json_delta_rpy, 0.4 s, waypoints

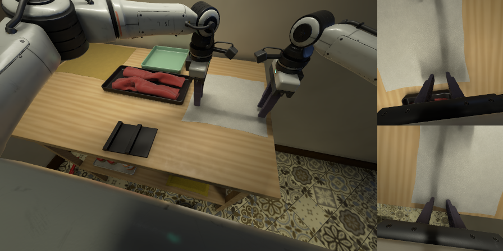R 551 -153 29, -1 0 -100, 100 1 -1, 38. L 549 84 28, -1 0 -100, -100 -2 1, 38. Base. Head 14 54. Camera 141 18 423, 56 14 -81, 25 -97 0

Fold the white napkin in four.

{"right": {"position": {"x": 52.3, "y": -1.9, "z": -8.3}, "rotation": {"roll": 0.0, "pitch": -0.4, "yaw": 0.0}}, "left": {"position": {"x": 52.6, "y": 0.9, "z": -9.3}, "rotation": {"roll": 0.1, "pitch": -0.3, "yaw": 0.0}}}
